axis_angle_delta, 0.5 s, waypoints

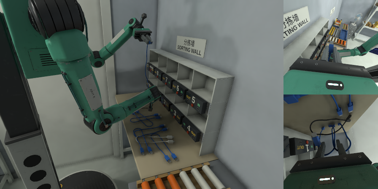R 576 30 127, 26 80 -53, -95 31 -1, 38. L 573 -9 512, -9 -90 -43, -100 9 0, 15. Base. Camera 0 -775 605, 51 75 -42, 83 -56 1

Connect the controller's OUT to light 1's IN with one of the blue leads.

right position: -0.4 -1.3 1.8; rotation: -0.92 0.39 -0.02 2.8
left position: 0.0 0.0 -0.1; rotation: 0.69 -0.07 0.72 0.3; gripper: 0.0
base: 0.0 0.0 0.0
